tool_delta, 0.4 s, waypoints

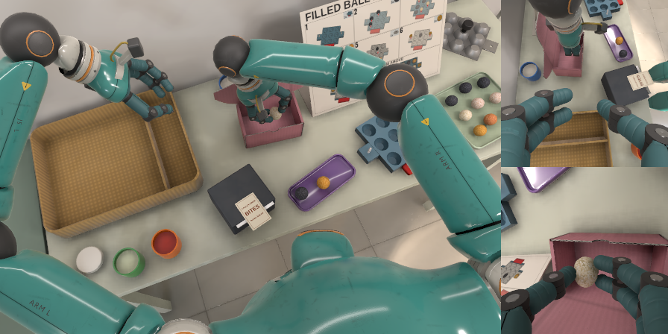R 26 774 480, 35 93 6, -91 36 -22, 18, tips 0 -17 145, 12 18 146, -12 18 147. L -184 575 390, 55 82 14, 24 1 -97, 25, tips 0 22 145, 12 -20 146, -12 -20 146. Base. Camera 885, -4 92 40, 100 4 0

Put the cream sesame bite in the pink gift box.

R499507545500500500498t500501500i500499499m500499500 L500500500500500500501t500500500i500500500m500500500
